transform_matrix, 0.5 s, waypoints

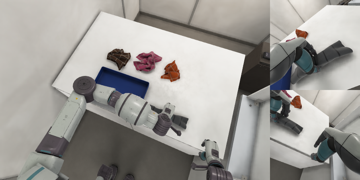R 555 -399 894, 0 1 -100, 100 0 0, 16, tips 21 33 153, 23 83 155, 9 54 93. L 664 -141 842, 0 0 -100, -100 -6 0, 42, tips 22 -20 154, 31 -82 155, 7 -82 156. Base. Camera 404 -83 1847, 30 20 -93, 45 -89 -4
right matrix: -0.003 1.000 0.001 0.555 1.000 0.003 0.005 -0.399 0.005 0.001 -1.000 0.894; gripper: 0.016; thumb: 0.021 0.033 0.153; index: 0.023 0.083 0.155; middle: 0.009 0.054 0.093
left matrix: 0.059 -0.998 -0.002 0.664 -0.998 -0.059 0.005 -0.141 -0.005 0.002 -1.000 0.842; gripper: 0.042; thumb: 0.022 -0.020 0.154; index: 0.031 -0.082 0.155; middle: 0.007 -0.082 0.156
base: 0.000 0.000 0.000

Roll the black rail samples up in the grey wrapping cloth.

right matrix: -0.002 1.000 0.002 0.555 1.000 0.002 0.005 -0.399 0.005 0.002 -1.000 0.894; thumb: 0.022 0.032 0.153; index: 0.023 0.084 0.155
left matrix: 0.057 -0.998 -0.004 0.643 -0.998 -0.057 0.005 -0.140 -0.006 0.004 -1.000 0.836; gripper: 0.027; thumb: 0.025 -0.061 0.144; index: 0.029 -0.057 0.147; middle: 0.007 -0.068 0.150
